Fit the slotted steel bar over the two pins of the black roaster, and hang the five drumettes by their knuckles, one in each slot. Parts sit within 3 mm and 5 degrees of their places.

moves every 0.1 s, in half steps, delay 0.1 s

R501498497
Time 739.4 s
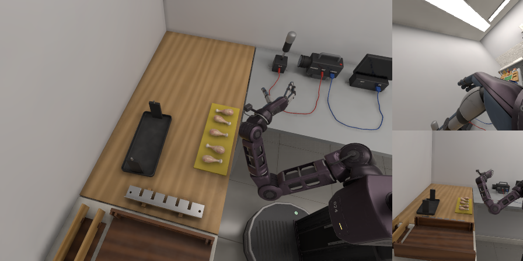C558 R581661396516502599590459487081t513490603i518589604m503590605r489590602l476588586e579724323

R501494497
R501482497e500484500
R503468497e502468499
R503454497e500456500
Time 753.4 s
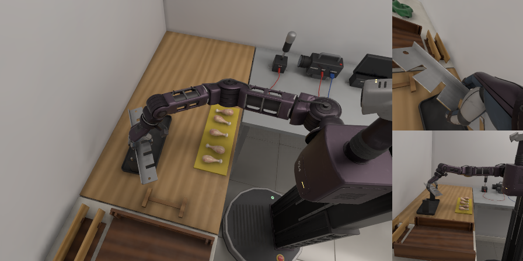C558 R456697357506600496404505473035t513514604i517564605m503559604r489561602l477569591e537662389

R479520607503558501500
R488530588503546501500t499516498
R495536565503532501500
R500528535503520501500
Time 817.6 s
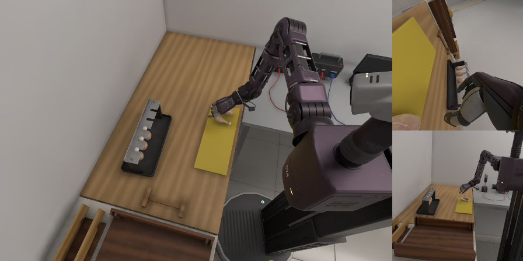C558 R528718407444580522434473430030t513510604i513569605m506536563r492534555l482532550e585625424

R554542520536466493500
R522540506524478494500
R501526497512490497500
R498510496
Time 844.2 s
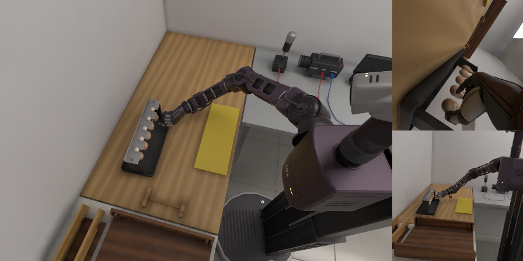C558 R466729407404523514485499401026t513513605i513566605m506537562r491534555l482532550e557669411

R477498501
R479498502
R483498501
R489496500
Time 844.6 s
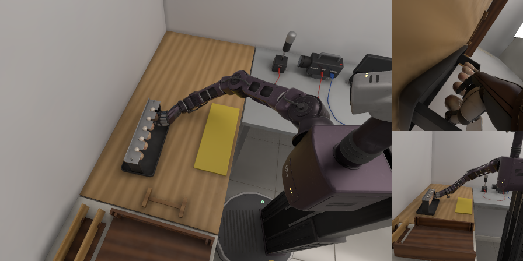C558 R461729408404524514485500401025t513514605i513566605m506537562r491534555l482532550e552671408

hold
Rt499498500
Rt499505500i500495500
hold
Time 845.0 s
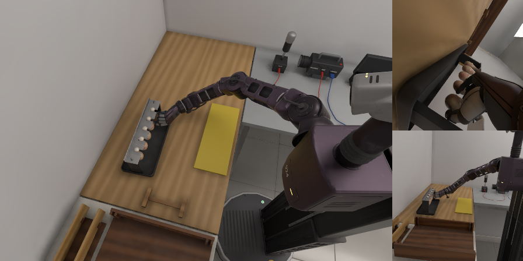C558 R460729408404524515485499401024t513515605i513566605m506537562r491534555l482532550e551671407

Rt500505500
Rt500504500i500496500
Rt500502500i500498500
R501498497t500506499i500493499m500500498r500500499l500501499
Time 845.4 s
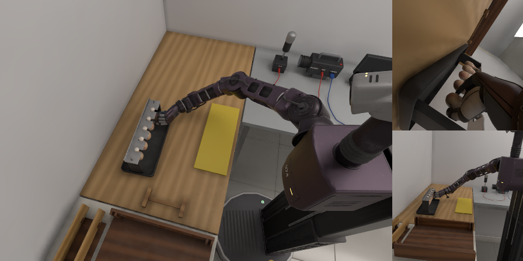C558 R460728408404524515485500401018t513519605i513562605m506537562r491534555l482532550e551671407

Rt500508498i501492498m500500497r500500498l501500498
Rt500510498i501490498
Rm500500497r500500498l501501498
Rm500500497r500500498l501500498
Rr500500498
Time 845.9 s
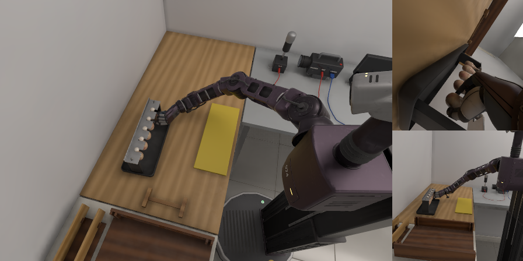C558 R460728408404524515485500401016t513520604i513560605m506537559r491534553l482533548e551671407

Rm500500497r500500498l500500498
R500496500
R498494501m500500498r500500498l500500498
R500494500501500502500m500500498r500500498l500500498
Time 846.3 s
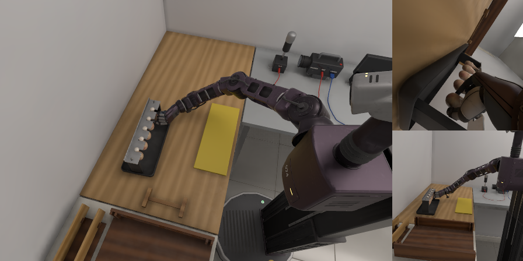C558 R459728408404524515485500401016t512520605i513560605m506537555r491534551l482533545e550671407

hold
Rm500501498r500501498l500501499
R501498497
hold
R501500497
R501502497t501507499i501494499r500501499l500501500
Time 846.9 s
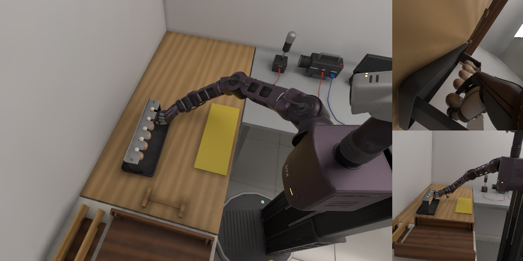C558 R459728408404523515485500401016t512520605i513560605m506538553r492535548l482534543e550671407

Rt500502500i500498500r500500499l500501500
R501500497t500499500i500501500r500499500l500499500
Rt500497500i500503500r500499501l500499500
Rt500495500i500505500
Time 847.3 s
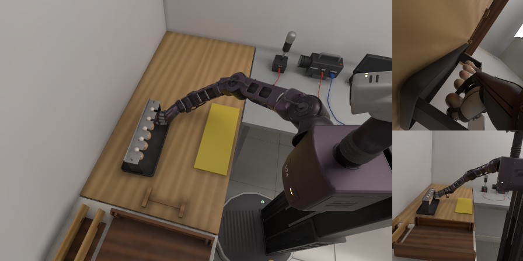C558 R459728408404523515485500401018t512519605i513561605m506538553r492535547l482535543e550672406

hold
Rt500495500i500501500
Rt500495500
Rt500495500
Rt500494500
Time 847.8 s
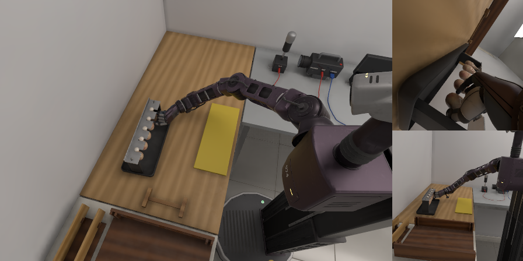C558 R459728408404523515485500401022t512517605i513564605m506538553r492535548l481534543e550672406

hold
Rt500493500
hold
Rt500493500
Rt500493500
Rt500492500
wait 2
R508498503t501492500
R524498500
R545498498
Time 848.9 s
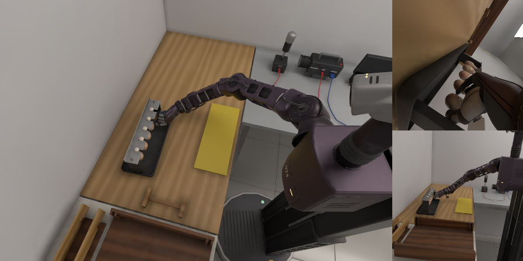C558 R459728408404523515485500401024t512515605i513564605m506538553r492535548l481534543e550672406

R561490495
R565478489t500495499m500500501
R564460486t500501500m500499504r500500502l500500502
R557448486t500504500i500501500m500498506r500499503
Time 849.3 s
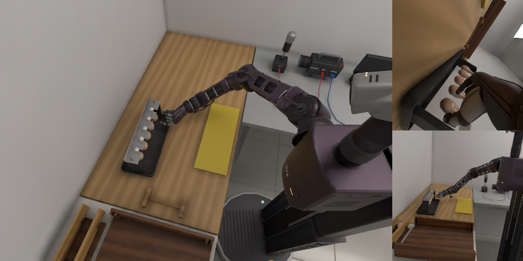C558 R470727407404523515484500401031t513508604i513564605m506538553r492535548l481534543e560666414

R542452491t500505500m500499506
R525468493m500500505l501499504
R512484497500500500500m499500504r500500502
hold
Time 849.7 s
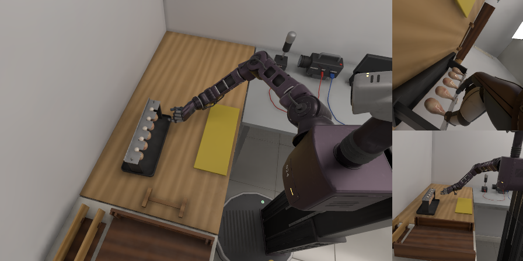C558 R479718405404523515484500401026t513512604i513565605m506536559r492534551l481533546e570657420

Rr500500502
Rr500500502l500500501
Rl500500501
Rr500500502l500500501
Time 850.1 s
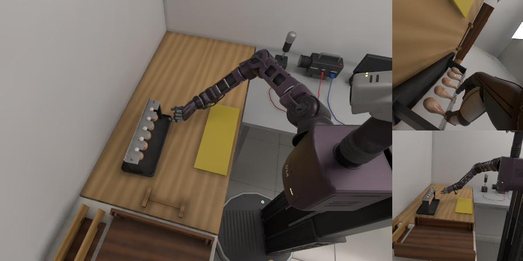C558 R480717405404523515484500401026t513512604i513565605m505536562r492534553l482533549e571656421

hold
hold
hold
hold
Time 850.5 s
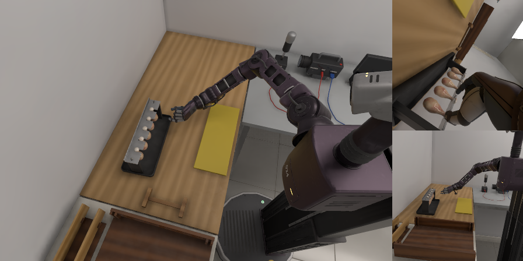C558 R480717405404523515484500401026t513512604i513565605m505536562r492534555l482533550e571656421

done
